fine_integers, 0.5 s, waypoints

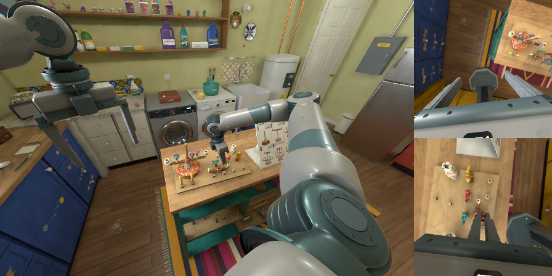R 462 -510 117, -10 -22 -97, -91 42 -1, 11. L 519 -63 430, 0 0 -100, 0 -100 0, 128. Camera 119 -63 682, 59 -55 -59, -68 -73 0
46209,-50958,11688,15707,-24747,2027,1090,51855,-6279,42998,-31395,-13,19,12800

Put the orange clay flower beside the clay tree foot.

58012,-48383,18978,15686,-24701,2021,617,51959,-6266,42947,-31393,-15,30,12800
